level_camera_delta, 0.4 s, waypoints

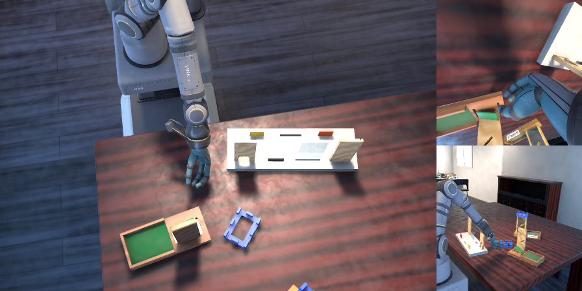R -116 1312 446, -37 37 -85, 56 82 12, 19, tips 13 24 104, 18 55 105, 3 55 105. Base. Camera 1398, -3 92 39, 100 3 0

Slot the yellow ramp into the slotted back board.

R520475582481554480501t500500500i500500500m500500500 B500500500
